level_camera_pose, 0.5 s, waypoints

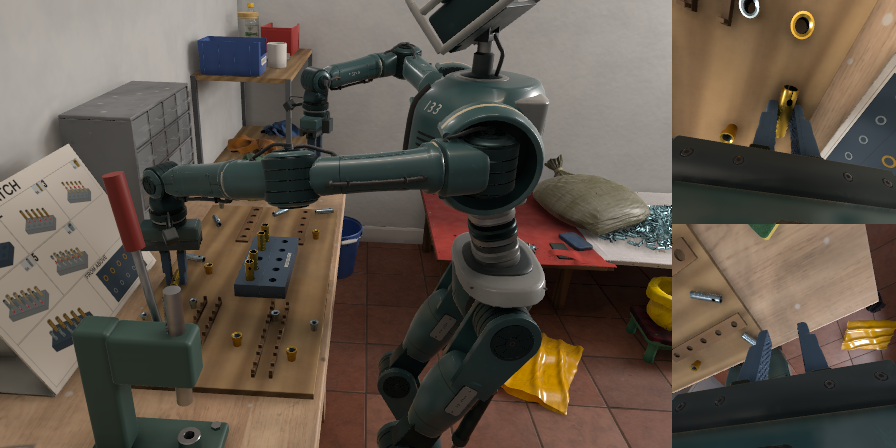R -45 466 1410, 0 100 0, 31 0 95, 32. L -306 569 945, 1 100 0, -100 1 -8, 16. Base. Camera 598, 1 42 91, 100 -3 0
R489616603500600500531500595032 L424642486501600500400501492016 B500500500

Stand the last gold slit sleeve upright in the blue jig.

L424643486501600500400501492029
